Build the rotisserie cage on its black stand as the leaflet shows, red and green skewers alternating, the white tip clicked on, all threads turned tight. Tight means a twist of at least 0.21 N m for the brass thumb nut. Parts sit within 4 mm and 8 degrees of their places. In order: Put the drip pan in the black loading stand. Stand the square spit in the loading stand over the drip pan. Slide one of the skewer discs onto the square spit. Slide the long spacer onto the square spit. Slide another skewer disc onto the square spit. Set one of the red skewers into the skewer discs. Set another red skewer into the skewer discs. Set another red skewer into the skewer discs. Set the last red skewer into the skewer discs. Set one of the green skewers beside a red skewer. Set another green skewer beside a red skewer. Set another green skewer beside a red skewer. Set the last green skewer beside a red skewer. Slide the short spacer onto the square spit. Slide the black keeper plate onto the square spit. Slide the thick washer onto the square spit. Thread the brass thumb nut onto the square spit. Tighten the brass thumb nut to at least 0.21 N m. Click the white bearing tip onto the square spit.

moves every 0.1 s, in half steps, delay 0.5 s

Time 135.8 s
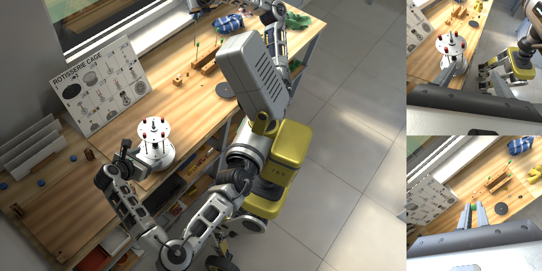C555 R501703536477586545589499546013e576686530 L470743399543557570585500448080e496721309

R449500398498478500500e449482457
R449502398498476500500e450484455
R451504400500476502500
R451510398500476502500
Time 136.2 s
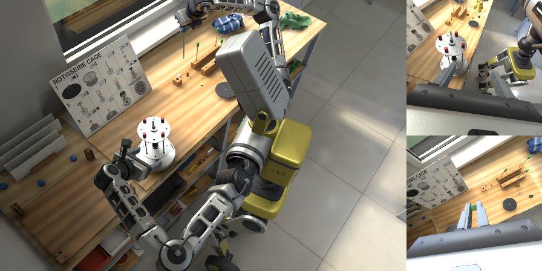C555 R491703517471586541581499559013e569681525 L470743399543557570585500448080e496721309

R449520400500476500500
R450526402500476500500
R452534404500478500500
R454540405498478500500e453506450
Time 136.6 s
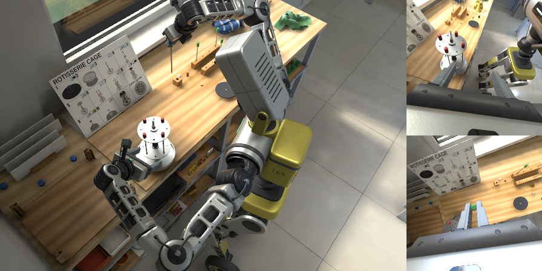C555 R480703494464587535570500572013e558677516 L470743399543557570585500448080e496721309

R455544407498476500500e452516453
R457548409500476502500e448526455
R458548413500478502500e452526453
R461544420500480500500
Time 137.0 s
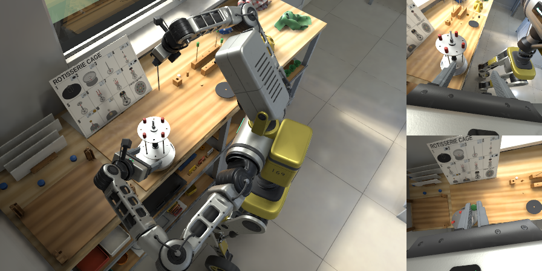C555 R468709470458587528554499584013e543677502 L470743399543557570585500448080e496721309

R475540446500488500500
R489534474498494500500
R496518493
hold
